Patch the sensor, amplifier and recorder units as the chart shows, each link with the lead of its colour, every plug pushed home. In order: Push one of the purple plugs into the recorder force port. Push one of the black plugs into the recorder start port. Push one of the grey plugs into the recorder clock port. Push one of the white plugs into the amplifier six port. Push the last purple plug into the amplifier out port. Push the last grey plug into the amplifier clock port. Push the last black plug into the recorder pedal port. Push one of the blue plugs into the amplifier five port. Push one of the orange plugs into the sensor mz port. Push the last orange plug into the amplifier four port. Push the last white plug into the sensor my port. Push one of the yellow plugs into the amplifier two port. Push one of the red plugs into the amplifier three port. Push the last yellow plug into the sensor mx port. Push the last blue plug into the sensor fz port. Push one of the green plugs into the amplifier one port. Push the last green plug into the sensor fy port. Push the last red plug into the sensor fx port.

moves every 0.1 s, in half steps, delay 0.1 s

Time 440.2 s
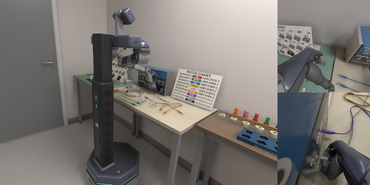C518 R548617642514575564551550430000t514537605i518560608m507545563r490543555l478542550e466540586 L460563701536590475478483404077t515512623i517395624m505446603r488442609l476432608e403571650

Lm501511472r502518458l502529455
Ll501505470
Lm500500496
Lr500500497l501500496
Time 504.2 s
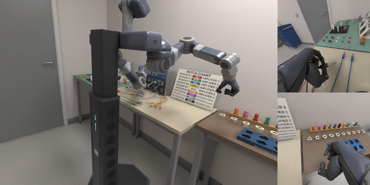C518 R626564456480590539598517512011t517529606i517566607m506543574r490540566l478539560e573497494 L494595639492590543597517484001t518465606i521443609m507455563r490456556l478458550e502577540

L528508506502536504500
L528514506502534504500
L528520508502534504500
L530524508504536504500
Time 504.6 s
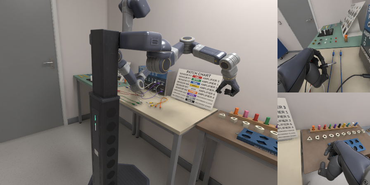C518 R626564456480590539598517512011t517529606i517566607m506543574r490540566l478539560e573497494 L501597641500590545589520459001t518465606i521443609m507455563r490456556l478458550e497582536

L530528508504536504500
L532532510504534504500t503488494i500512493
L536540514504534504500
L540548520502532502500t502489495i500510494e490506498
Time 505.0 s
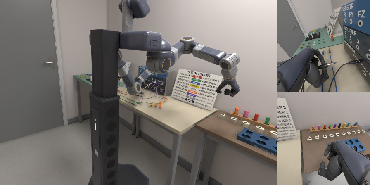C518 R626564456480590539598517512011t517529606i517566607m506543574r490540566l478539560e573497494 L509604644509588546574525437001t518465606i520443608m507455563r490456556l478458550e491586533

L544556530502522502500t502487493i502512493
L548558538502510500500t502485492i503514492r499500500
L542540538t502483490i503516490
L532516532t502481489i502518488
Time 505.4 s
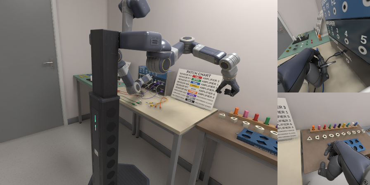C518 R626564456480590539598517512011t517529606i517566607m506543574r490540566l478539560e573497494 L519617651514588545564526428001t519465606i519442608m507455563r490456556l478458550e494583538

L516502516t502480488i504519487
L504498504
Lt502485492i503515491m500500499r500500499
Lt501490495i502511494m500499498
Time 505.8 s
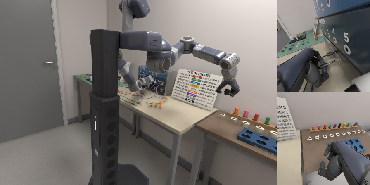C518 R626564456480590539598517512011t517529606i517566607m506543574r490540566l478539560e573497494 L523618654515588545564526428001t519464606i519442608m507455563r489456556l478458550e495582541

Lt501491495i502510494m500500499
L502500498
L508502496i501511494
L508500496
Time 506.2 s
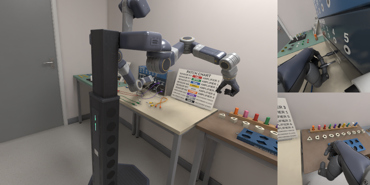C518 R626564456480590539598517512011t517529606i517566607m506543574r490540566l478539560e573497494 L524618654515588545564526428001t519465606i519442608m507455562r490457555l478458550e496581541

L506498500
L504498504
L504500506
L504498506500502500500
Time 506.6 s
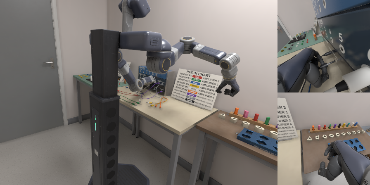C518 R626564456480590539598517512011t517529606i517566607m506543574r490540566l478539560e573497494 L525618654515588545564526428001t519465606i518443608m507455562r490457555l478458550e497580543

L504496504
L504496504
L504496504
L504498504500502498500
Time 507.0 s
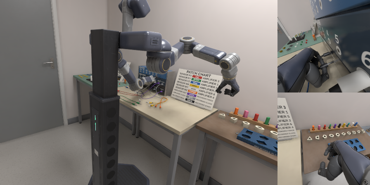C518 R626564456480590539598517512011t517529606i517566607m506543574r490540566l478539560e573497494 L527618656515588545563526427001t519465606i518443608m507455562r490457555l478458550e497579544

L504500504502502498500
L504498504504502496500
L506498504504502494500t500489495i502512493m500500501r500500501
L506498504t501487494i503514492
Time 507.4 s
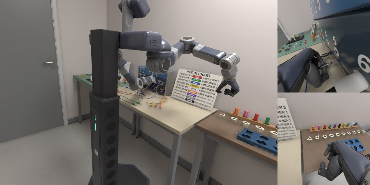C518 R626563456480590539598517512011t517529606i517566607m506543574r490540566l478539560e573497494 L528618657517587546563526427001t519465606i518442608m507455562r490457555l478458550e497580544

Lt501485492i503515490
Lt502483490i504517488
Lt502481489i504519487
Lt503479487i504521485
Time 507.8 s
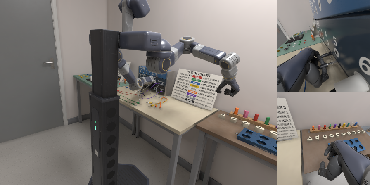C518 R626564456480590539598517512011t517529606i517566607m506543574r490540566l478539560e573497494 L528618657518587546563526427001t518465605i519443608m507455563r490457556l478458550e497579544

L506498502502502498500
L508496504504502496500
L508498506504502496500
L510498506504502496500
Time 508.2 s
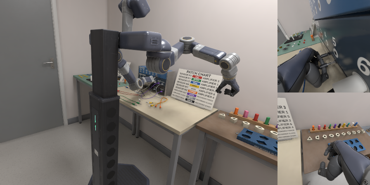C518 R626564456480590539598517512011t517529606i517566607m506543574r490540566l478539560e573497494 L529618658520586548563526427001t518464605i519442608m507455563r490457556l478458550e497579545

L512496506504504496500
L514496508504504496500
L516496510
L518496512
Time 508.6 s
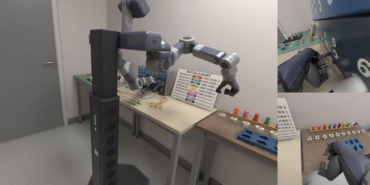C518 R625563456480590539598517512011t517529606i517566607m506543574r490540566l478539560e573497494 L529618659522584549563526427001t517464605i518442608m507455563r490457556l478458550e496579545

L522496514
L524496516
L518498514
hold
